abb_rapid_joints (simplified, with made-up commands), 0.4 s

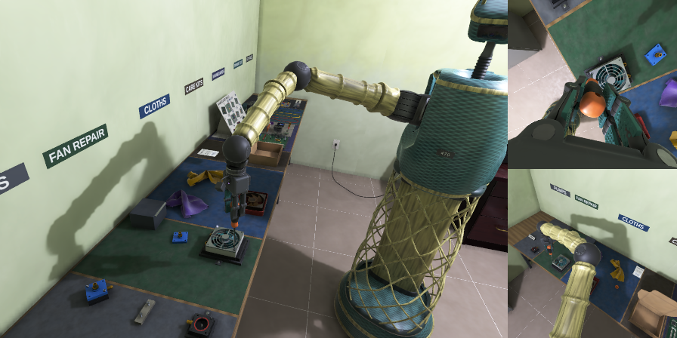R joints 112 47 45 71 -65 -69 -148, 876 -516 248, 0 1 -100, -33 -94 -1, 31. Torso joints 820. Base. Camera 1503 0 858, -71 -51 -48, -61 79 6
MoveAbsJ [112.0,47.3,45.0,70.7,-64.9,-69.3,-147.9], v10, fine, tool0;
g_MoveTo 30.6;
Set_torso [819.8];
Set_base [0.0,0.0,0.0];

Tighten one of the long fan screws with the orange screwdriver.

MoveAbsJ [111.7,47.0,44.7,70.6,-65.0,-69.0,-147.7], v20, fine, tool0;
g_MoveTo 0.0;
Set_base [-0.1,0.0,0.0];
